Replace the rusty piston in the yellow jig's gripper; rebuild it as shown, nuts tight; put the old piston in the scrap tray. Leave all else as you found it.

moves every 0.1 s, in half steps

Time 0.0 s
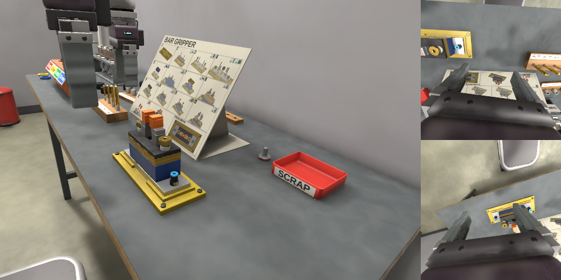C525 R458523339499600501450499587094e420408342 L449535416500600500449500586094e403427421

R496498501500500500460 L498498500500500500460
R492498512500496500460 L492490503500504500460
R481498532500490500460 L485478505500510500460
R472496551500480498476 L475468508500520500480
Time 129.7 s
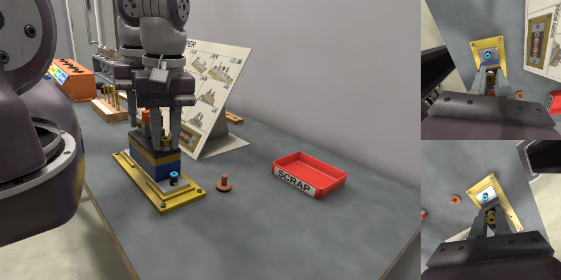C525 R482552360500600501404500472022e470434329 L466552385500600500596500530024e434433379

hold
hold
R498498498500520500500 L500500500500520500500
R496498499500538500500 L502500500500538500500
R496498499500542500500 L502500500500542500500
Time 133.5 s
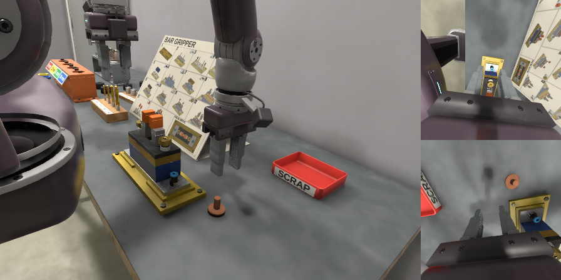C525 R512565364499600500421499439037e491447338 L449530399501600500579499561034e408422377

hold
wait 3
R493500473
R487500445
R482498432
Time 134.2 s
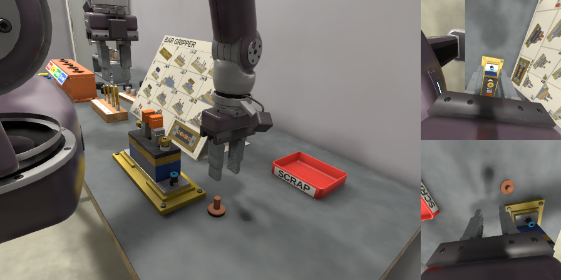C525 R511565361499600500421499439037e491446335 L449531399501600500579499561034e408422377

R482498432
R487498445
R489500461
R494500477
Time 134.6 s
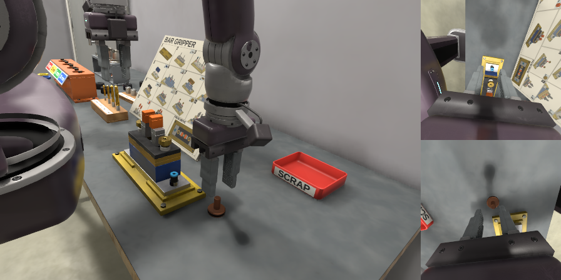C525 R508565348499600501421500439037e490443329 L449530398501600500579499561034e408422377

R496498487
R497498492
hold
hold
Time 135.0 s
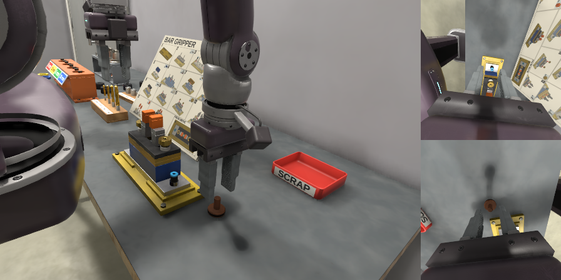C525 R508565345499600500421500439037e490443328 L449530398501600500579499561034e408422377

hold
hold
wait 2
R500512500
R502524500
